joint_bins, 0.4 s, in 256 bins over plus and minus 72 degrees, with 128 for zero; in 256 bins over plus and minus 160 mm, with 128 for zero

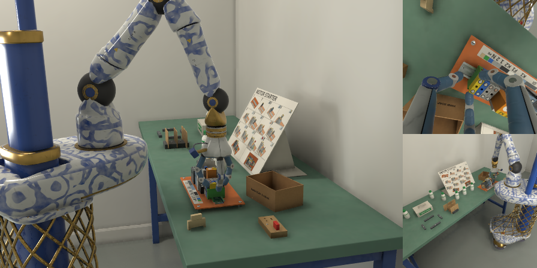R joints 55 33 -5 126 5 21 -120, 244 -311 66, -1 0 -100, 55 83 -1, 40, tips 0 -23 147, 25 13 143, -29 15 144. Torso joints 547. Base. Camera -665 -1111 516, 71 67 -24, 68 -73 -2

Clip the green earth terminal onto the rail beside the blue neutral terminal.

128 128 128 128 128 128 128 43 128 128 128 129 129 131 129 128 130 128 128 128 128
